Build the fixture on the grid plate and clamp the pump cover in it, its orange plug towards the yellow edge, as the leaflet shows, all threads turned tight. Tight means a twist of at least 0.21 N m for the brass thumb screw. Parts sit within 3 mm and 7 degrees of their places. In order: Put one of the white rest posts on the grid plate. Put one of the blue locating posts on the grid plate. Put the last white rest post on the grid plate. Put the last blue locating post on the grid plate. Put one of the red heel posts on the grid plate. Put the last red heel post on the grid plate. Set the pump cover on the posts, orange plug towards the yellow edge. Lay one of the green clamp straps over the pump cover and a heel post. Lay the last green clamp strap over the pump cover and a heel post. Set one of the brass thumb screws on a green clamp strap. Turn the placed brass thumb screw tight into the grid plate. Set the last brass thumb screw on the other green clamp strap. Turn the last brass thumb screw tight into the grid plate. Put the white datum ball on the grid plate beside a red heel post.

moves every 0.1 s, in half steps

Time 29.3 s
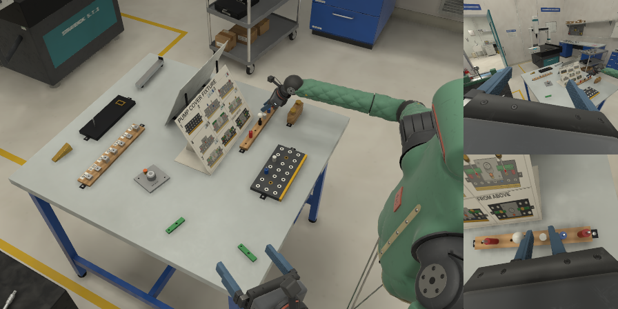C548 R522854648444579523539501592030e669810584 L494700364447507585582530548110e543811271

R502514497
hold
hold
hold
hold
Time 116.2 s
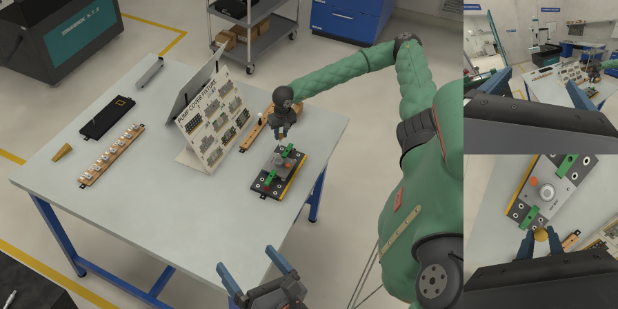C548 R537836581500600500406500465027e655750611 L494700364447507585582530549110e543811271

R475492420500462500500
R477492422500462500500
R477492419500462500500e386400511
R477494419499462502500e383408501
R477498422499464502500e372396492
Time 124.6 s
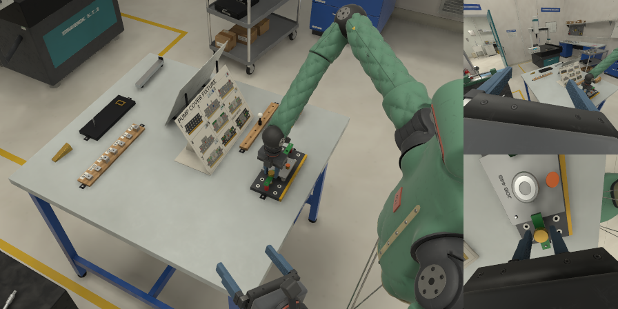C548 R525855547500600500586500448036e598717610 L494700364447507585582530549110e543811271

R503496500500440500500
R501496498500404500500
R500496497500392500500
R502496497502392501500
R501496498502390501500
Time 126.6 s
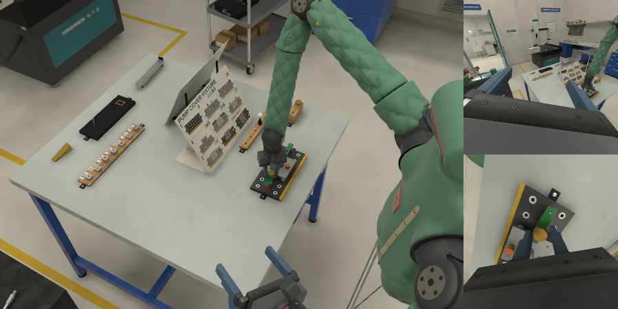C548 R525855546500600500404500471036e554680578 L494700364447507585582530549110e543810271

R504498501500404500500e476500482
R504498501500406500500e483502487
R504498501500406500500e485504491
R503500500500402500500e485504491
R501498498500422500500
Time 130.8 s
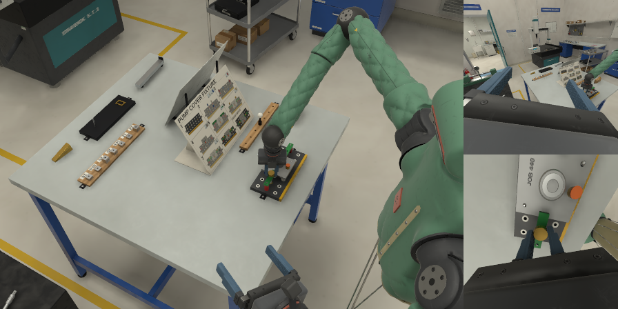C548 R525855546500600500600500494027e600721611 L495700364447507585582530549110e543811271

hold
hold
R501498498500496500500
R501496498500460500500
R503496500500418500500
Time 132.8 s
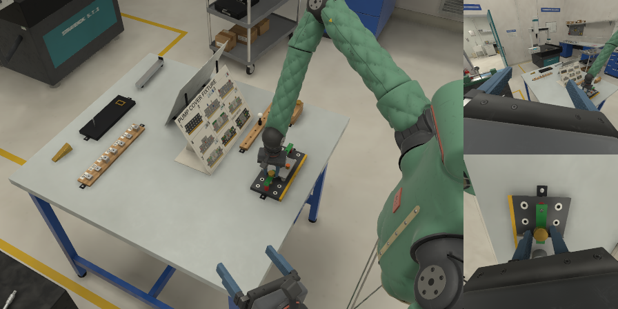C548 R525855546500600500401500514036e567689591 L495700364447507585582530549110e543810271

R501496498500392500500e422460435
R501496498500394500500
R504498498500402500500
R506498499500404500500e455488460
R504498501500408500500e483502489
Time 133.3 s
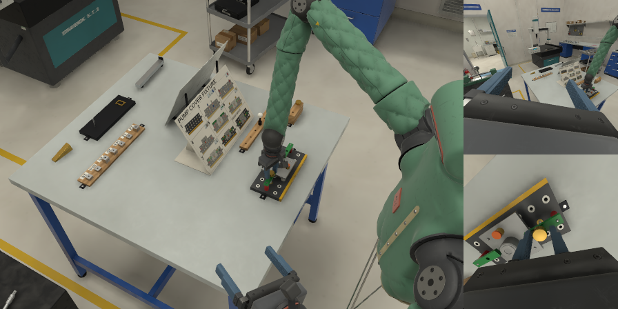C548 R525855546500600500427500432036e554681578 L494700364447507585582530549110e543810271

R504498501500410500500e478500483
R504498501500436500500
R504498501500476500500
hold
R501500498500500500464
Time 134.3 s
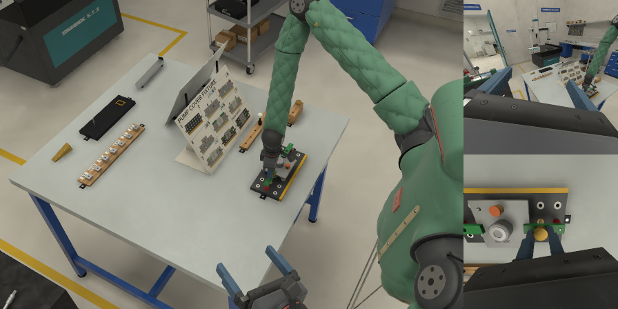C548 R525855547500600500471500404027e552680576 L495700364447507585582530549110e543810271

R504498498500580500500
R504498498500604500500e555544560
R504498498500610500500
R504498495499612502500e549548548
R504498495499610502500
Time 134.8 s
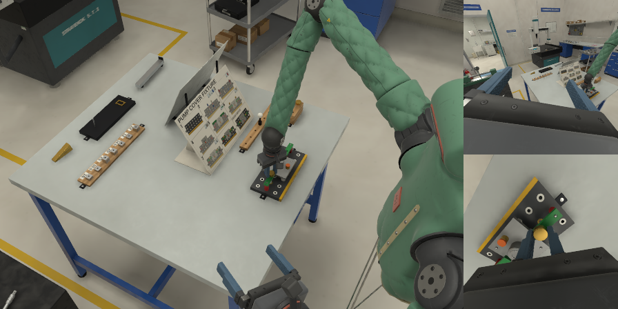C548 R525855547500600500408500461027e568690591 L495700364447507585582530549110e543810271

R504498495500612500500
R502498497500610500500e539546535
R501498496499608502500
R501498496499610502500
R501498496499608502500
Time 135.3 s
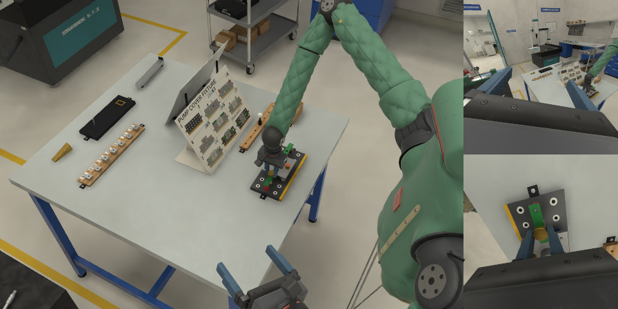C548 R525855547500600500419500558027e582701602 L495700364447507585582530548110e543811271

R501498496499612502500
R501498496500610500500
R500498497500608500500
R500498497502610501500
R500498497502612501500
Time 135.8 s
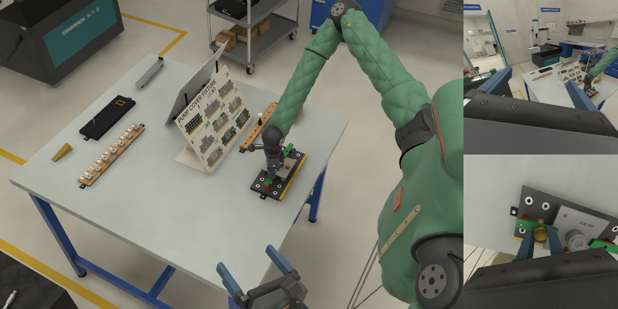C548 R526855547501600500498500600027e592711607 L495700364447507585582530549110e543811271

R500498497502610501500
R500498500502608501500
R500498500502610501500
R500498500502610501500
R500498500502612501500
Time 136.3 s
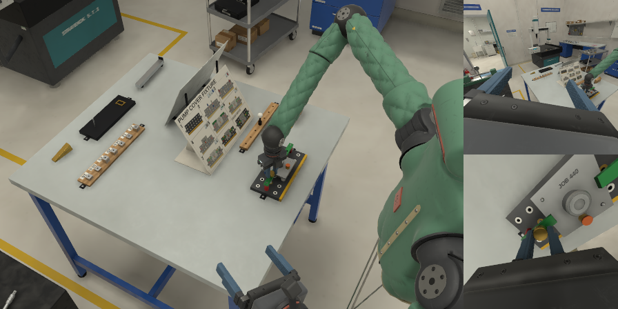C548 R525855546500600500589500545027e598719610 L495700364447507585582530549110e543811271

R500498500500606500500e497512500
R502498501500574500500
R502498501500530500500
hold
hold
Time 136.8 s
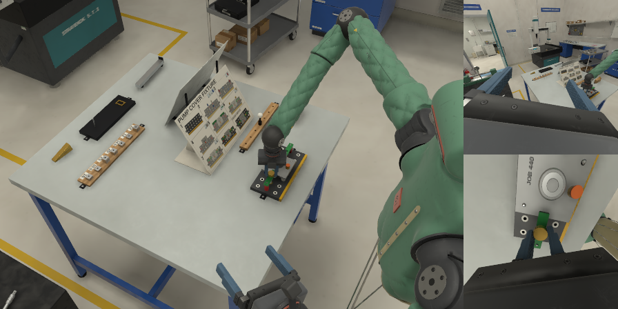C548 R525855546500600500600500493027e600721611 L495700364447507585582530549110e543810271

R503498500502500501510
hold
hold
hold
R503496500500482500500
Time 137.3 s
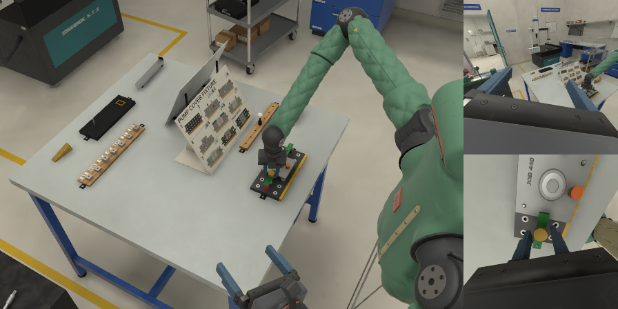C548 R525855546500600500600500493037e600721611 L495700364447507585582530549110e543811271

R501496498500440500500
R502498497500408500500e446456481
R501496498500396500500e432438473
R500496500500396500500
R501496498500392500500
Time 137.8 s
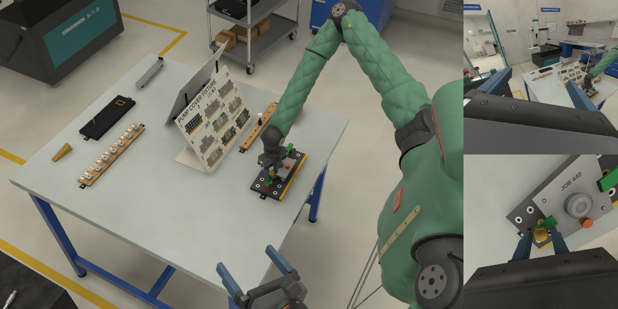C548 R525855547500600500575500566037e591711607 L494700364447507585582530549110e543811271

R504496498500392500500
R503496500500392500500e447460474
R503496500500390500500
R501496498502392501500e442460468
R504498498500392500500
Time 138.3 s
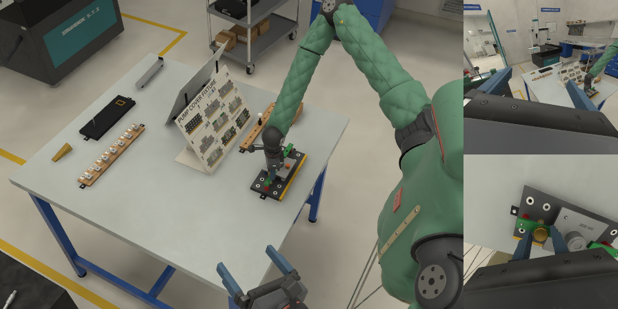C548 R525855546500600500483500599037e581700601 L495700364447507585582530549110e543811271

R501498498500392500500
R501496498500392500500
R503496500500400500500e455474470
R504498501500404500500
R503498500500400500500
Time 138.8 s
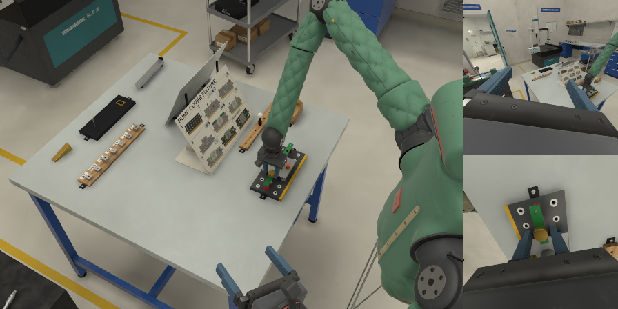C548 R525855546500600500409500541037e570691593 L495700364447507585582530549110e543810271

R503498500500396500500e430464446
R501496498500392500500e422460435
R501496498500394500500e419462428
R504496498500398500500
R504498498500402500500e453486459
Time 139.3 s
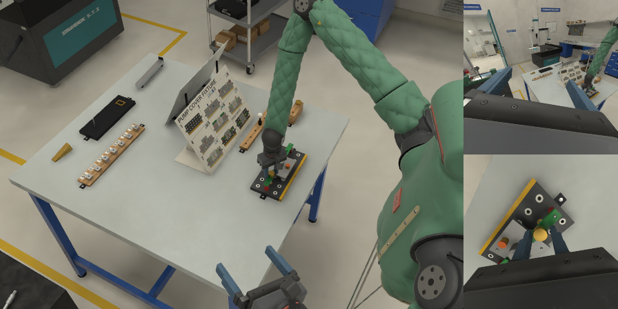C548 R525855546500600500415500447037e554681578 L494700364447507585582530549110e543810271

R503498500500406500500e480502487
R506498502500408500500e489506494
R506498502500422500500e496510502
R504500501500456500500
hold
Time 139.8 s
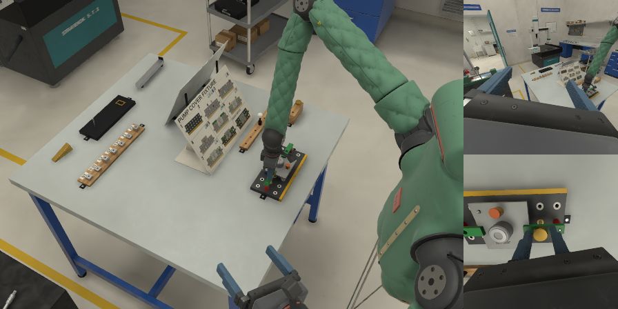C548 R525855546500600500471500404037e555682580 L495700364447507585582530549110e543810271

R501498498500498500500
R501498498500500500463
hold
hold
hold
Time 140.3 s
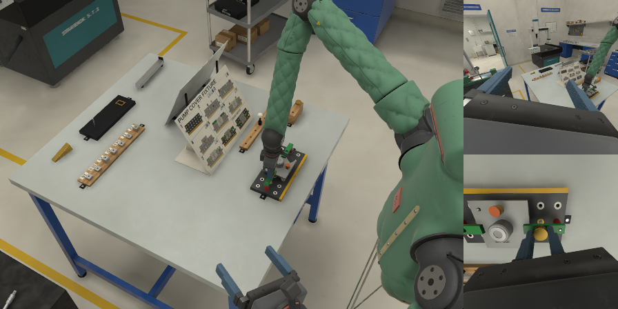C548 R525855547500600500472500404027e555681579 L494700364447507585582530549110e543810271

R504498498500518500500
R504498498500558500500
R504498498500592500500
R504498498499608502500
R504498498499612502500e552550550
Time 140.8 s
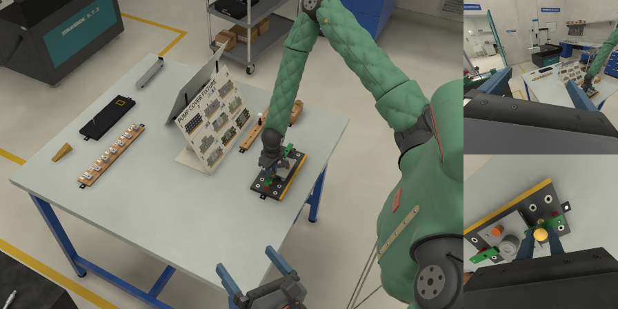C548 R525855547501600500424501435027e566688590 L494700364447507585582530549110e543810271

R502498497499612502500
R502498497499608502500
R501498496499608502500e538546532
R501498496499610502500
R501498496499610502500
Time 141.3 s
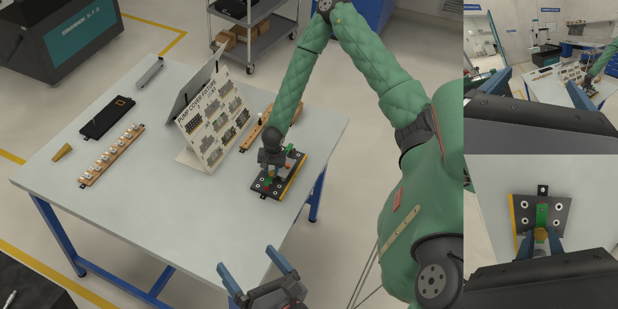C548 R525855547501600500402501521027e580699600 L495700364447507585582530549110e543810271

R501498496500612503500
R501498496502610501500
R501498496500610500500
R500498497499608502500
R500498497499610502500
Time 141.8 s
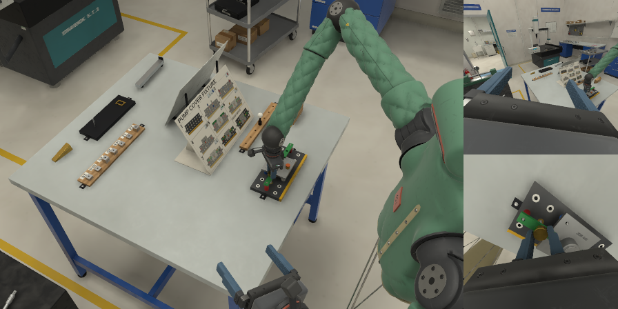C548 R525855547501600500478500598027e591710607 L495700364447507585582530548110e543811271

R501498498499610502500
R501498498500608500500
R501498498500610500500
R501498498502608501500
R500498500502608501500
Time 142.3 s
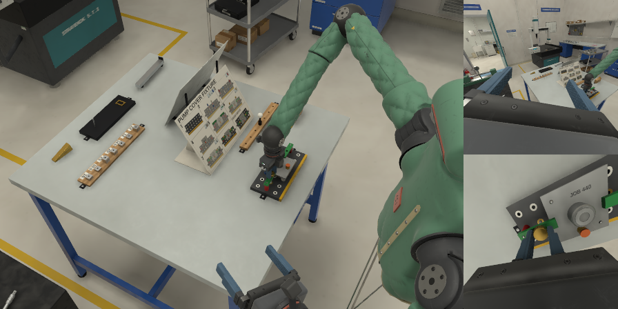C548 R525855546500600500572500569027e597718610 L495700364447507585582530549110e543811271

R500498500500608500500
R500498500500606500500e491506498
R500498500502590501500
R503498500502548501500
R503498500500514500500
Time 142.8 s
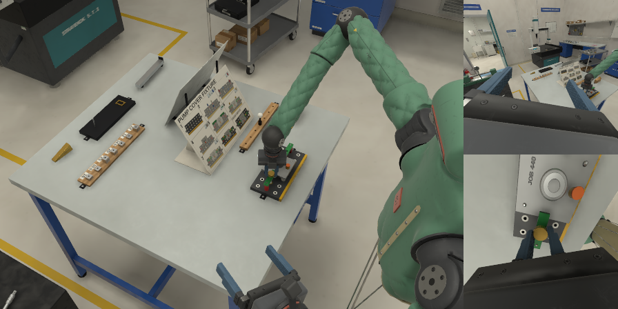C548 R525855546500600500600500494027e600721611 L495700364447507585582530549110e543810271

hold
hold
R503498500500500500510
R503498500500500500509
hold
hold
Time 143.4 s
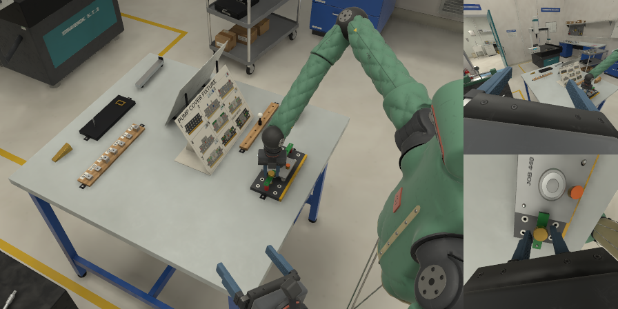C548 R525855546500600500600500493037e600721611 L495700364447507585582530549110e543811271

R501496498500482500500
R501496498500442500500
R501496498500408500500e446454481
R501496498502398501500e434440474
R501496498502400501500
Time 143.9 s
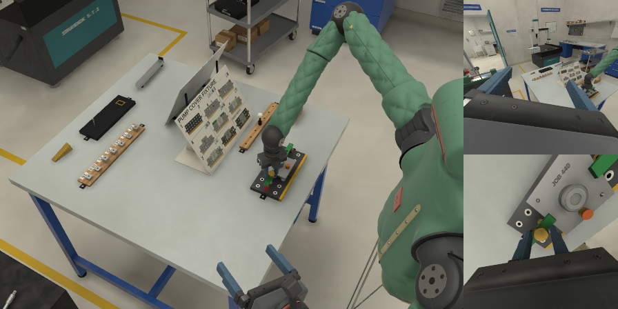C548 R525855547500600500587500549036e593713608 L495700364447507585582530549110e543810271

R504498498500396500500e450460477
R503496500500394500500
R503496500500394500500
R503496500500392500500
R501496498500390500500e442460468
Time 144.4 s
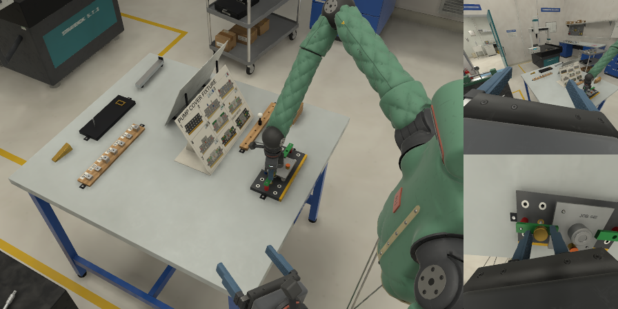C548 R525855547500600500507500600036e583703603 L495700364447507585582530549110e543810271

R501498498500390500500
R501498498500392500500e436460461
R503496500500394500500e447468464
R503496500500398500500e456476471
R504498498500404500500
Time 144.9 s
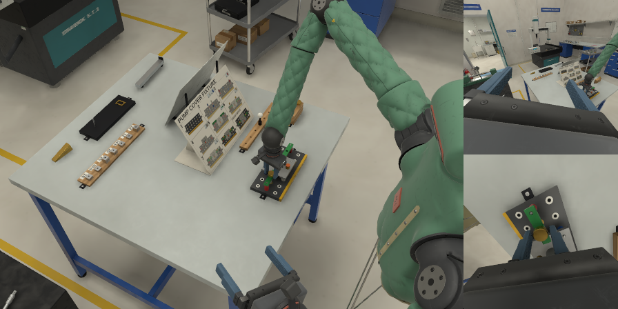C548 R525855546500600500419500559036e572693595 L494700364447507585582530549110e543811271

R503496500500402500500e439468455
R503498500500396500500e430464443
R501498498500392500500e422462435
R502498497500394500500e418462427
R503496500500396500500e429470435
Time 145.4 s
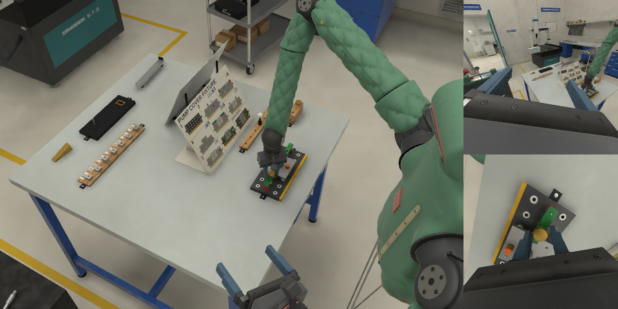C548 R525855546500600500406500466036e556683581 L494700364447507585582530549110e543810271

R504496498500402500500e461490465
R504498501500406500500e486502492
R506500502500406500500e479502484
R506498502500418500500e483502487
R503498500500452500500
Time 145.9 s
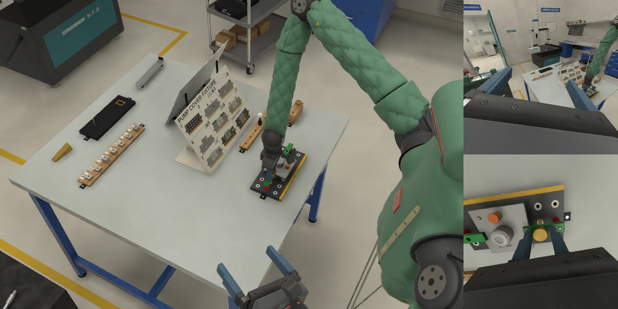C548 R525855546500600500460500409036e554681578 L495700364447507585582530549110e543810271

hold
hold
R503498500500500500464
hold
hold
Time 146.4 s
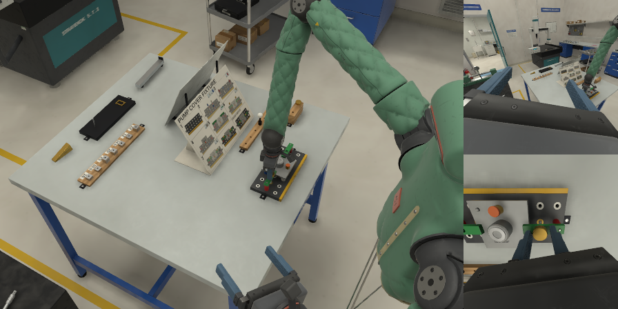C548 R525855546500600500472500404036e553681577 L494700364447507585582530549110e543810271

hold
hold
hold
R504498498500514500500
R504498498500554500500
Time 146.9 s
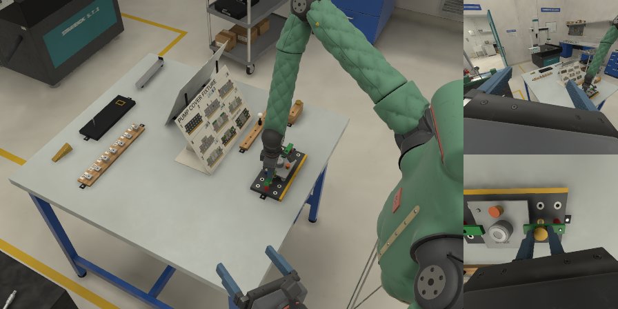C548 R525855547500600500471500404027e554681578 L495700364447507585582530549110e543810271

R504498498500592500500
R504498498500606500500
R504500498499610502500
R502500497499612502500e547550547
R502498497499610502500
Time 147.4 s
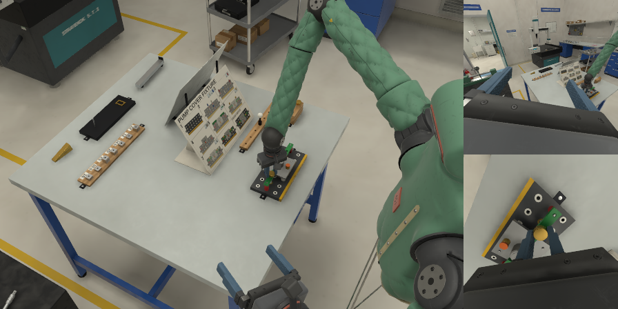C548 R525855547500600500405500469027e571692594 L495700364447507585582530549110e543810271

R501498496499610502500
R502498497500610500500
R502498497499612502500
R501498496499612502500
R502498497500610500500
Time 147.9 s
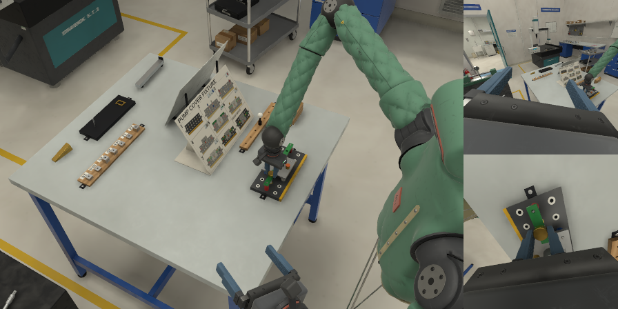C548 R525855547500600500418500558027e585704603 L495700364447507585582530548110e543810271

R501500496500608500500
R500500497502608501500
R500500497502612501500
R501498498499608502500
R501498498499608502500
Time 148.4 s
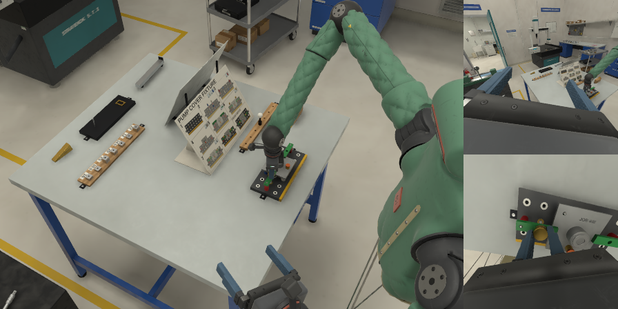C548 R525855546500600500518500598027e594713608 L495700364447507585582530548110e543811271

R501498498500606500500
R501498498500610500500
R501498498502612501500
R500498500500608500500
R500498500500608500500e491508498
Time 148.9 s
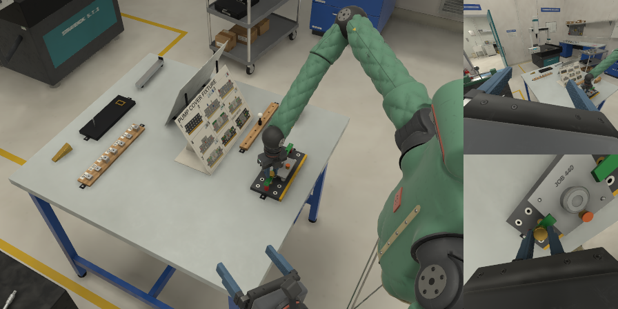C548 R525855546500600500593500537027e599720610 L495700364447507585582530549110e543810271

R501498498500596500500e485500496
R503498500500556500500
hold
R503498500500502500500
hold
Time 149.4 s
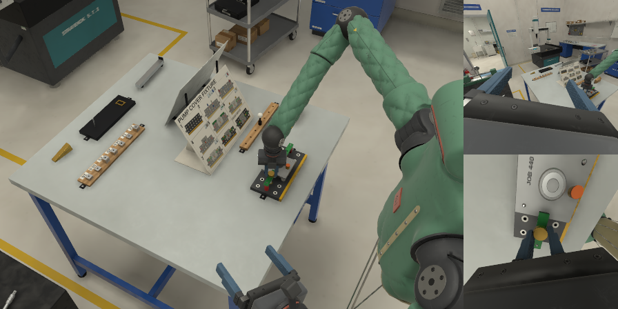C548 R525855546500600500600500493027e600720611 L495700364447507585582530549110e543810271

hold
R503498500500500500510
R503498500500500500509
hold
hold
R501498498502488501500
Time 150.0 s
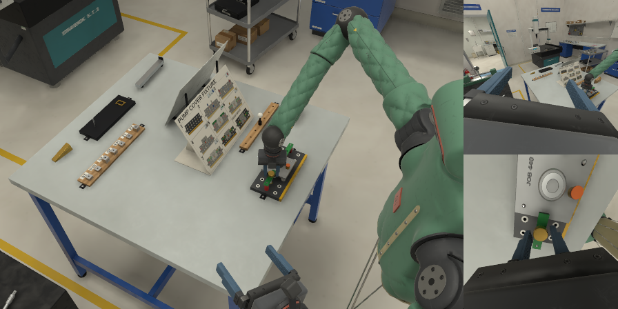C548 R525856546500600499600500493037e600720611 L495700364447507585582530549110e543810271

R501498498502450501500
R501496498500418500500e445454480
R501496498500402500500e432440473
R501496498500400500500
R502496497500400500500
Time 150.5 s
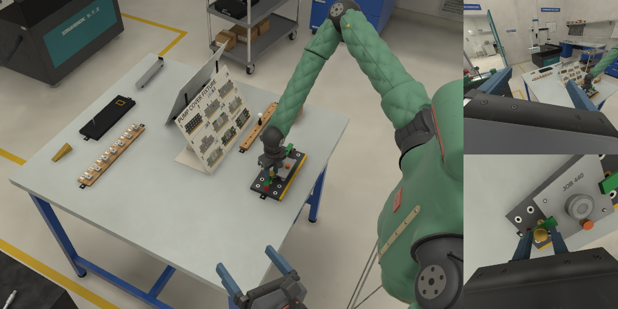C548 R525856546500600500574500568036e591711607 L494700364447507585582530549110e543811271

R503494500500400500500
R503496500502398501500
R503498500500396500500e444462472
R503498500500400500500
R501496498500396500500
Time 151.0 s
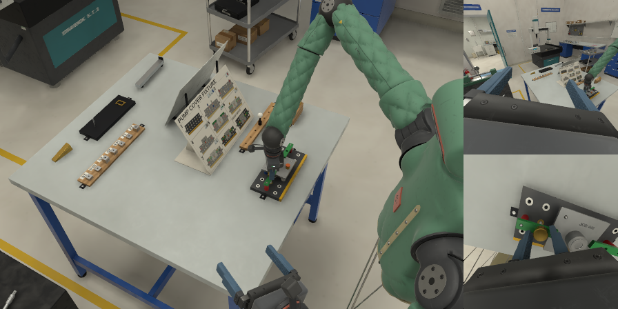C548 R525856547500600500487500599036e581701601 L495700364447507585582530549110e543810271

R502498497500398500500e440462464
R501496498500398500500
R503496500500402500500e456476471
R503496500500406500500
R504498501500404500500
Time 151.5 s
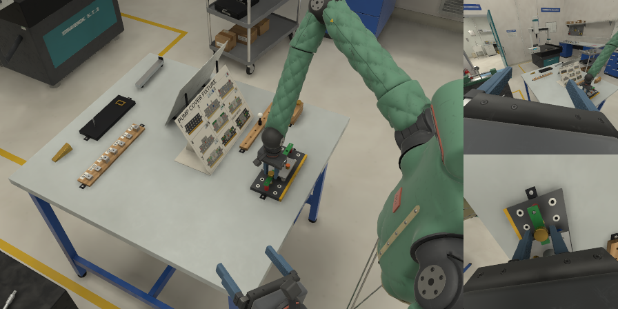C548 R525855546500600500412500548036e571692594 L495700364447507585582530549110e543811271

R503498500502400501500e435466450
R503498500500400500500
R501496498500398500500
R501496498500398500500e447480457
R504498498500404500500e470496477
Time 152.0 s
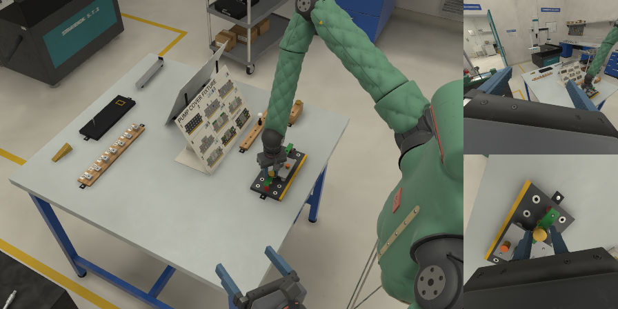C548 R525855546500600500410500457036e558684582 L494700364447507585582530549110e543810271

R506498502500408500500e488506493
R506498502500408500500e488506493
R504498501500424500500e493508500
R503500500500460500500
hold
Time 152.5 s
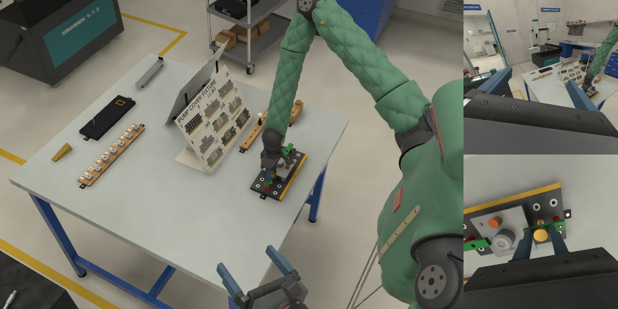C548 R525856546500600500451500413036e559684583 L495700364447507585582530549110e543810271

hold
R501498498500500500464
hold
hold
hold
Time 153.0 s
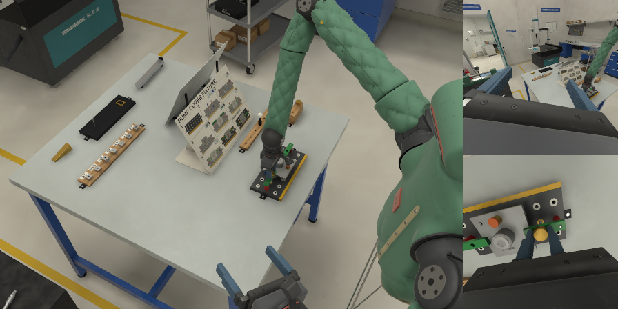C548 R525856547500600500451500413027e558684583 L495700364447507585582530549110e543810271

R504498498500520500500
R504498498500564500500
R504498498500598500500
R504498498499606502500
R502498497499608502500e544548541
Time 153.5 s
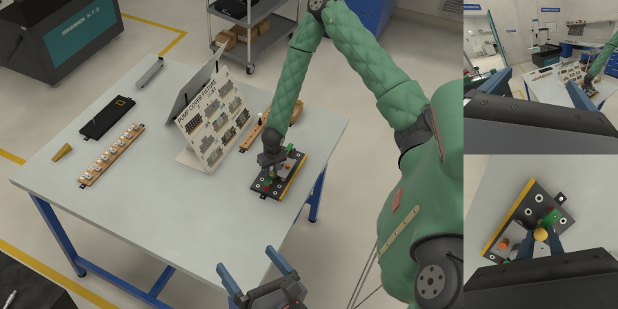C548 R525856547501600500406501466027e570691593 L495700364447507585582530549110e543810271

R502498497499610502500
R501498496500610500500
R502498497500608500500
R502498497499608502500
R502498497500610503500
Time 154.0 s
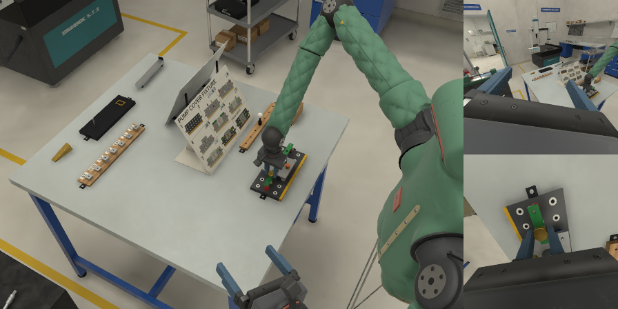C548 R525856547501600500416500554027e583703603 L495700364447507585582530549110e543810271

R502500497502612501500
R501500498500610500500
R500500497499610502500
R501500498499610502500
R501500498500610500500
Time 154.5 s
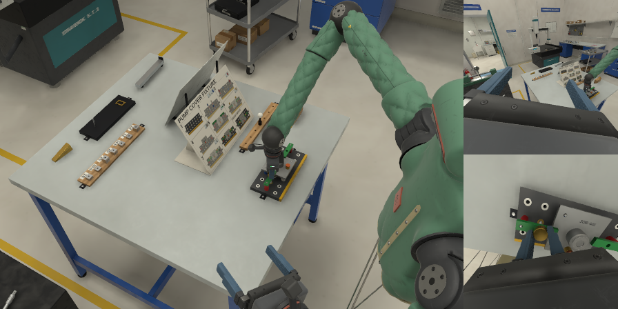C548 R525856547500600500513500599027e593713608 L495700364447507585582530549110e543811271

R501500498500610500500
R501500498500610500500
R501500498500610500500
R501500498502612501500
R501500498502612501500e493508500
